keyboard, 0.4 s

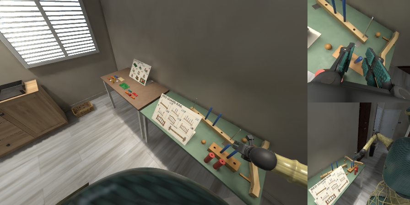R 540 642 285, 34 76 55, 86 -1 -52, 32. Base. Camera 884, 0 68 73, 100 0 0

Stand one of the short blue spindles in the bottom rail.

> d4 f19 s19
